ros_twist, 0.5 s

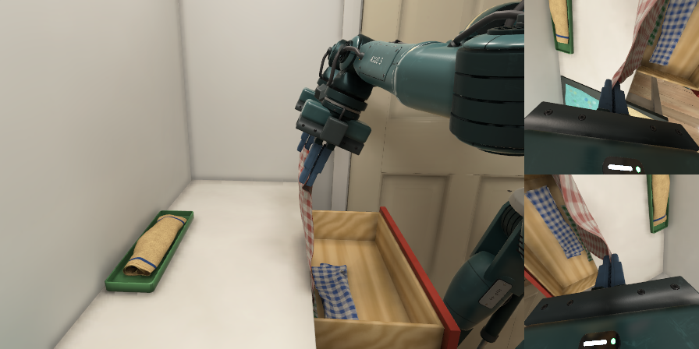R 477 -119 1010, 39 -1 -92, 92 -2 39, 2. L 469 85 1008, 38 1 -92, -92 0 -38, 2. Base. Camera 481 665 1208, 11 -94 -32, -99 -11 0

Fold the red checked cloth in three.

right_twist: {linear: {x: 0.089, y: -0.002, z: -0.026}, angular: {x: 0.00, y: -0.01, z: 0.00}}
right_gripper: {position: 0.000}
left_twist: {linear: {x: 0.089, y: 0.001, z: -0.026}, angular: {x: -0.01, y: -0.01, z: 0.00}}
left_gripper: {position: 0.000}
cmd_vel: {linear: {x: 0.000, y: 0.000}, angular: {z: 0.000}}
